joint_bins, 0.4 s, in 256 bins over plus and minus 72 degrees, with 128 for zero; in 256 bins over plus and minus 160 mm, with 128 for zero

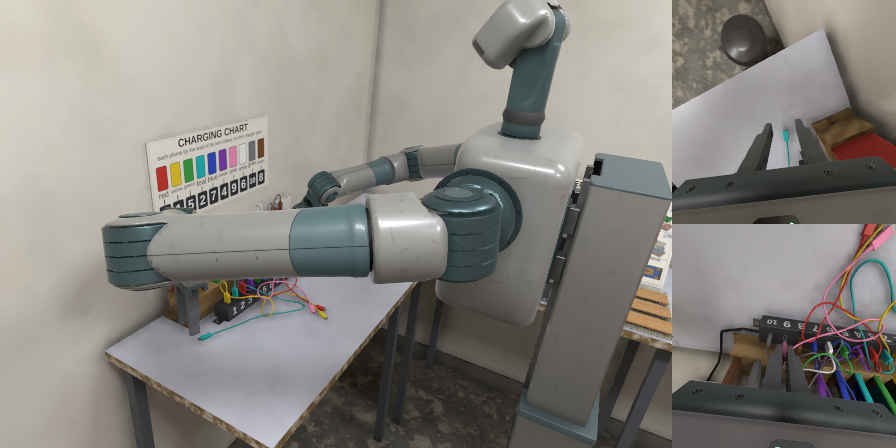R joints 67 40 -84 111 -137 79 -106, 658 -186 91, 47 0 -88, 0 100 0, 7. L joints 83 33 -104 86 -95 72 -53, 660 200 59, 0 0 -100, 95 -30 0, 42. Torso joints 765. Base. Camera -48 805 733, 44 -80 -41, -86 -50 6

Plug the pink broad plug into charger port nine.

128 128 128 128 128 128 128 0 128 128 128 128 128 128 128 84 128 128 128 128
